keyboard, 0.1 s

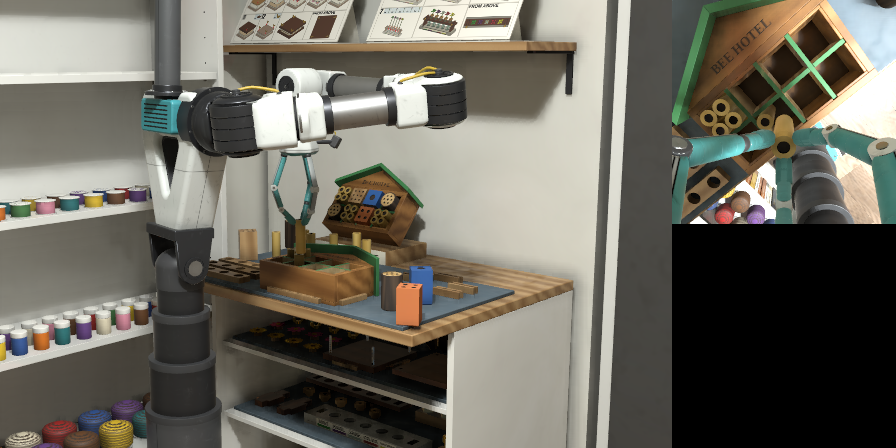R -80 355 2050, 1 100 0, -40 0 -92, 17, tips 0 -15 199, 13 7 199, -12 7 199. Base. Camera 1370, 0 18 98, 100 0 0

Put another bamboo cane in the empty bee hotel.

> f8 x14
